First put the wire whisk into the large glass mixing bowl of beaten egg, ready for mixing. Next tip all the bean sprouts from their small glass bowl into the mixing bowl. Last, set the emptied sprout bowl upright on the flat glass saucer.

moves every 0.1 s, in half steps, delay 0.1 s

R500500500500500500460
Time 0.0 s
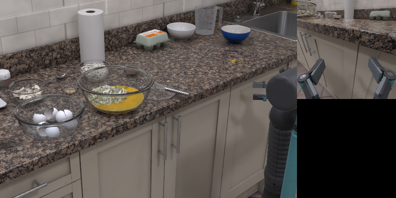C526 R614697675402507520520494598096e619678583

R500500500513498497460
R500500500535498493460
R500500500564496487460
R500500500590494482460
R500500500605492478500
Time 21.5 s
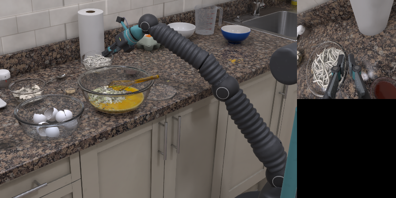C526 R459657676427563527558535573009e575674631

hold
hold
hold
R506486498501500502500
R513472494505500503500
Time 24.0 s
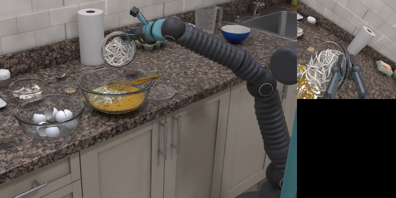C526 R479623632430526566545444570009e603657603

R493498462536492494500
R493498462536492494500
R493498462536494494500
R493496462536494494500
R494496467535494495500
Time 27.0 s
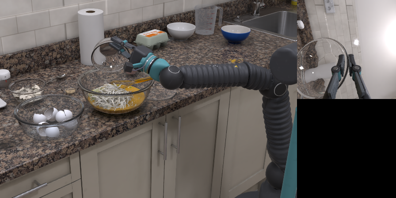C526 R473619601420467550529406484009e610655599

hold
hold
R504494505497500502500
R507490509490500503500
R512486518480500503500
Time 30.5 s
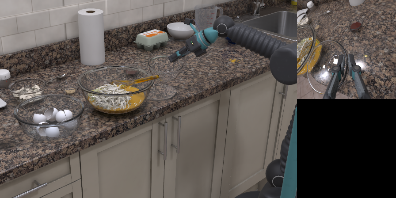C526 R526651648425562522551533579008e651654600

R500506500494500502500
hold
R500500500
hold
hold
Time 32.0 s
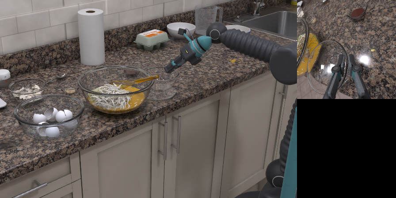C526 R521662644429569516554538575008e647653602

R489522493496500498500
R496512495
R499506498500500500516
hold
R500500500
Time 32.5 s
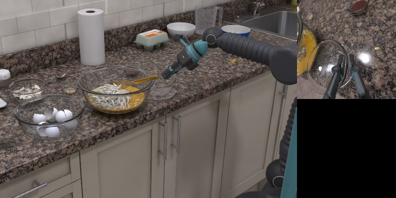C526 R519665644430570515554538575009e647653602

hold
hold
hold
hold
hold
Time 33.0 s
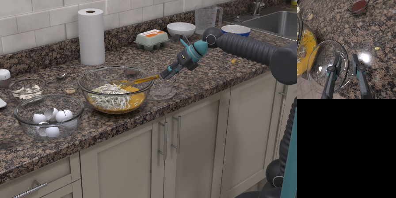C526 R519665643430570515554538575024e647653602

R504492502
R510482503
R520468502
R531456501500500500540
R547448495500500500540
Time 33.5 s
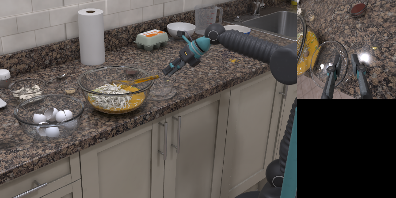C526 R523659644430570515554538575024e648653601

R561446490500500500540
R570450485500500500540
R569456484500500500540
R553468486500500500540
R532478492499500498533
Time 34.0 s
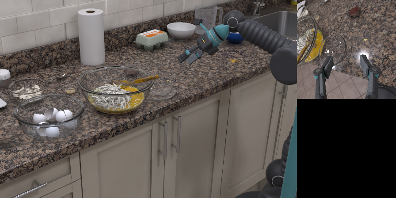C526 R539647640429569515554539575064e657655597

R515490496
R504498499
hold
hold
hold
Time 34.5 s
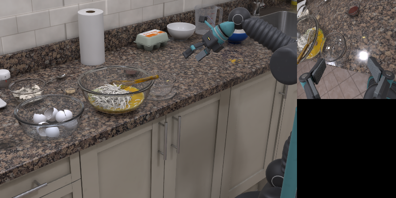C526 R541646640430570515554539575096e657655596

hold
hold
hold
hold
hold
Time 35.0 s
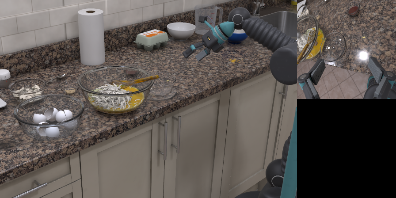C526 R541646640430570515554539575096e657655596

hold
hold
hold
hold
hold
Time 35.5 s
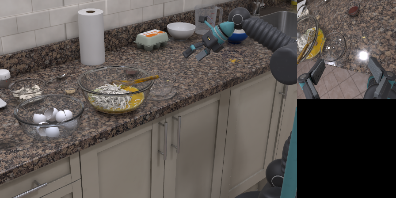C526 R541646640430570515554539575096e657655596

hold
hold
hold
hold
hold
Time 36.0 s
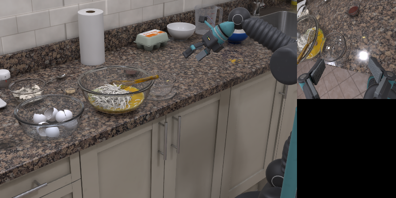C526 R541646640430570515554539575096e657655596

done
